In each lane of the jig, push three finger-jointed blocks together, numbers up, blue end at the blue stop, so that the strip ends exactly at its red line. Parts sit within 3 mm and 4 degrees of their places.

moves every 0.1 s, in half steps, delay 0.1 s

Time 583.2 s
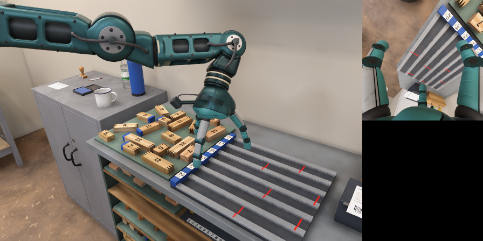C528 R514593396500600500556500583148t500416653i573542653m427542653e461523397

hold
R519494505503498490500t500506500i495497500m505497500
R549482512505496474500t500512500i490494500m510494500
R544492519504482472500t500511500i490494500m510494500
R511514521499458482500t500509500i491495500m509495500
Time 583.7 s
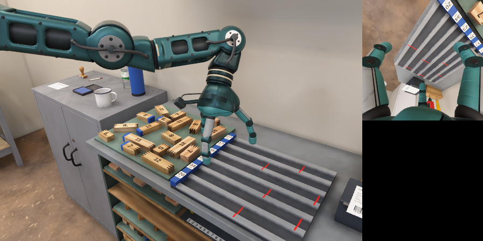C528 R521591399513599503551491586131t500426653i564537653m436537653e458530397

R477538523495440494500t500506500i491495500m509495500
R441558520491428505500t500505500i491495500m509495500
R417572519487420517500t500505500i491495500m509495500
R411578520487416520500t500507500i491495500m509495500
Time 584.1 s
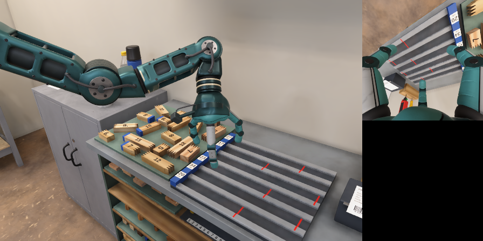C528 R511602403508600503504497600110t500433653i554531653m446531653e445555399

R424570527491416515500t500508500i491495500m510495500
R440562532495422509500t500508500i490494500m510494500
R457550533498430503500t500508500i490494500m510494500
R470538530499444502500t500508500i490494500m510494500
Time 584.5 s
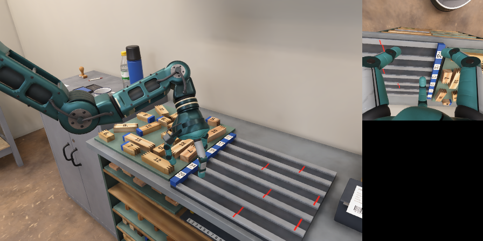C528 R498615409500600500450500587087t500443653i543525653m458525653e429570399

R477528523500460500500t500508500i491495500m505497500
R487514513500478500500t500508500i495497500m505497500
Rt500511500i497498500m504498500
R500500500t500501499i497498499m504498499
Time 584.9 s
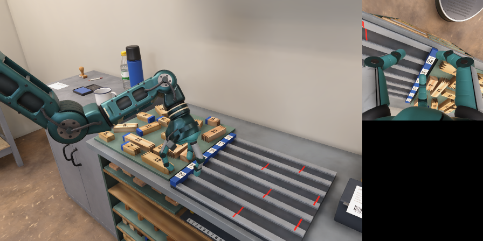C528 R495619412500600499434500575069t500454653i535520653m464521653e424573399

Rt500504499i492495498m509495498
Rt500504500i499500500m501500500
Rt500503500i498499500m502499500 B500500494
Rt500507499i496498499m504498499 B500500483
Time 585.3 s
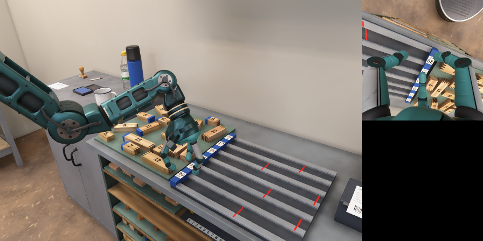C528 R495619411500600499435500576059t500458652i531518652m468518652e424573399

Rt500502500i503501500m498501500 B500500469
R501500498t500502500 B500500457
R502500497 B500500447
B500500438
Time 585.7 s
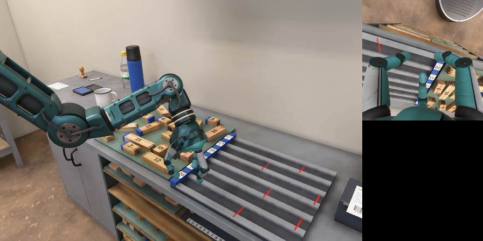C528 R500619397500600499444500583060t500461652i533519652m467519652e428573392

B500500430
B500500424
R501500498 B500500421
B500500419
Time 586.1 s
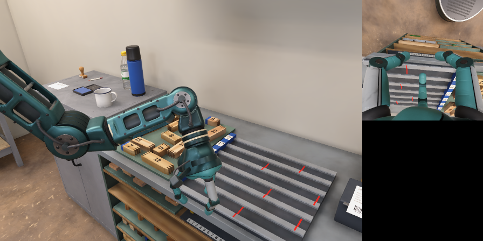C528 R504619368500600500463500593061t500461652i534519652m467519652e433573379

B500500419
B500500421
B500500426
B500500433
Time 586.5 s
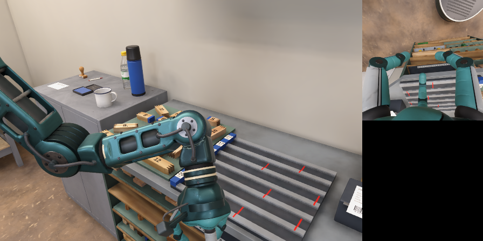C528 R502619337500600500485500599061t500461652i534519652m467519652e435573364

B500500441
B500500450
R500500504 B500500461
B500500474
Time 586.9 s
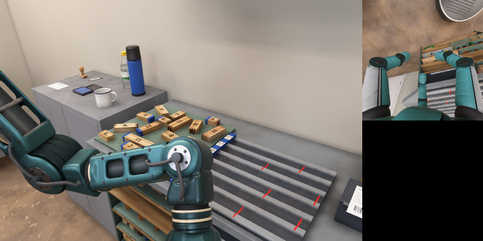C528 R496619317500600500500500600061t500461652i534519652m467519652e434573354

B500500487
R500500504 B505500496
B516500500
R502500502 B532500500
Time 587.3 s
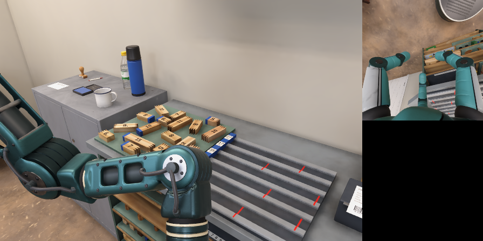C528 R497619315500600500502500600061t500461652i534519652m467519652e436573353

R508502501500500500500 B546500500
R512506501 B555500500
B560500499
B559500499
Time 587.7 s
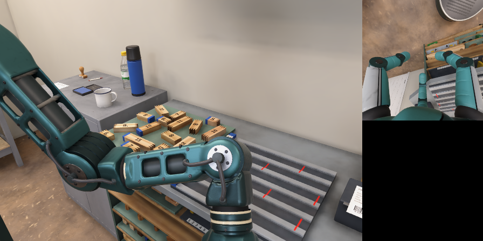C528 R519619320500600500502500600061t500461652i534519652m467519652e457573358

B552500499
B540500499
B526500499
B511500501
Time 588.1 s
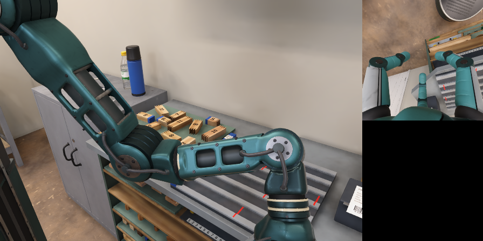C528 R536620324500600500502500600061t500461652i534519652m467519652e474573362

B503500508
B503500521
B507500536
R504502506 B510500549
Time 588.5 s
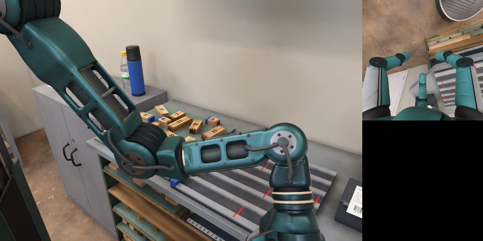C528 R539619331500600500497500600061t500461652i534519652m467519652e477573366

B512501560
B514501569
R500498502500498500500 B515501574
B516501577
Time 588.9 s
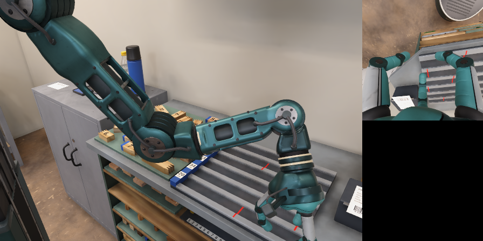C528 R551619359500600500478500598061t500461652i534519652m467519652e482573381

B516501578
B516501576
B515501570
B513501563
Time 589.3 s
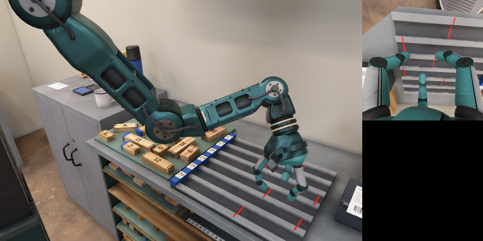C528 R556619392500600500457500590061t500461652i534519652m467519652e484573399

B510501552
B508501540
R497498496 B506500527
R500500496 B503500513
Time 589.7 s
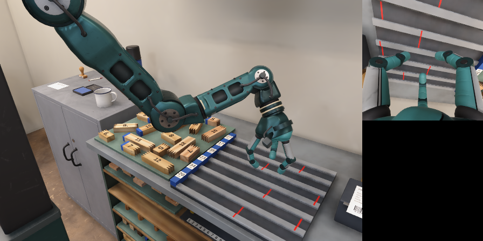C528 R556619412500600500446500584061t500461652i534519652m467519652e484573409

R500502496500502500500
R500500496
hold
R500498500
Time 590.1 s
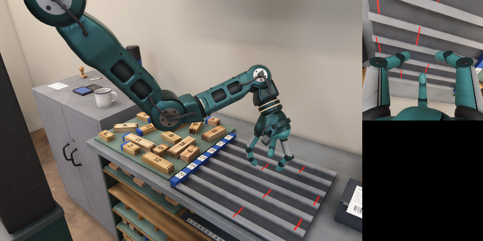C528 R556619412500600500446500584061t500461652i534519652m467519652e484573409

hold
hold
E505498
E522489
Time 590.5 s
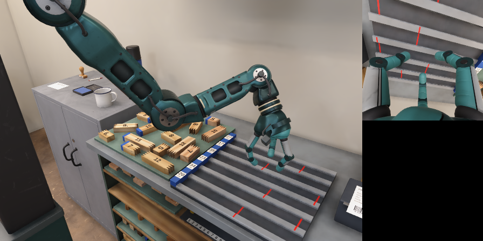C528 R556619412500600500446500584061t500461652i534519652m467519652e484573409

E544478
E555472
E545477
hold
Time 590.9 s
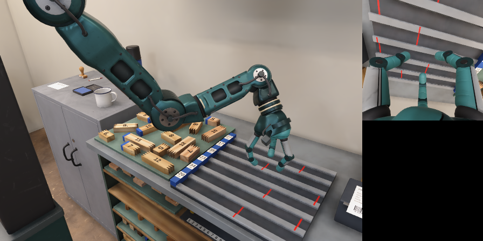C528 R556619412500600500446500584061t500461652i534519652m467519652e484573409

hold
hold
hold
hold
hold
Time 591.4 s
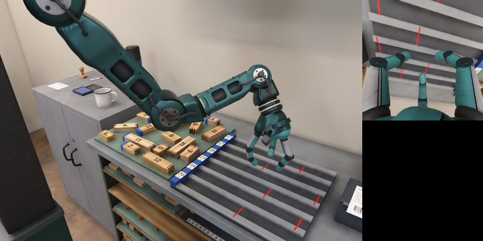C528 R556619412500600500446500584061t500461652i534519652m467519652e484573409

R494502533500498500500
R489502568
R481502604500496500500
R471504625500494500500
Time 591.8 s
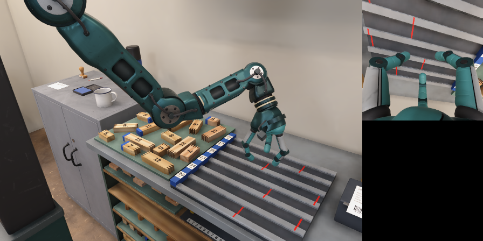C528 R554619424500600500445500583061t500461652i534519652m467519652e484572415

R460504634500492500500
R451506631500494500500
R444504627500494500500
R438504625501494501500
